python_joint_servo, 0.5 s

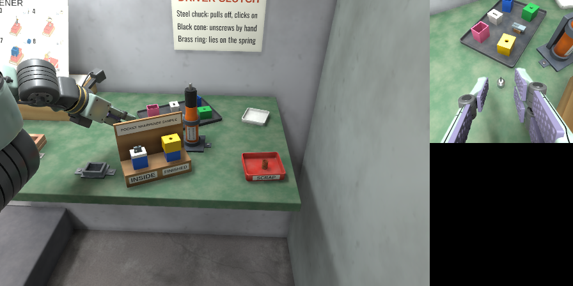R joints -115 97 96 146 -58 -44 134, 608 189 852, 72 0 -70, 0 -100 0, 35. Torso joints 621. Base. Camera 131 -399 1290, 69 44 -58, 54 -84 1
arm.servo_j([-2.006, 1.687, 1.669, 2.543, -1.006, -0.771, 2.334])
arm.gripper.move(0.035)
torso.move(0.621)
base.move(0.000, 0.000, 0.000)

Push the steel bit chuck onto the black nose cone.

arm.servo_j([-2.009, 1.674, 1.703, 2.539, -0.978, -0.756, 2.354])
